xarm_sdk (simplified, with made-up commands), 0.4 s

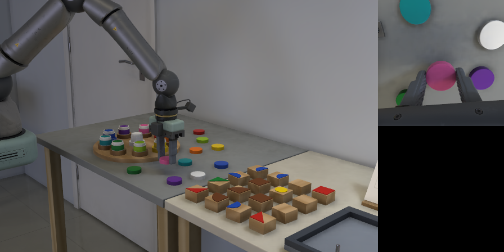R 379 -426 50, 0 0 -100, 0 -100 0, 43. Camera -478 -1511 522, 63 73 -26, 75 -66 0
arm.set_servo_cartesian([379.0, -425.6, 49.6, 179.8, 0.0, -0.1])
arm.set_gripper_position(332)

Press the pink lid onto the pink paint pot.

arm.set_servo_cartesian([402.1, -376.2, 103.7, 180.0, 0.1, 0.0])
arm.set_gripper_position(244)
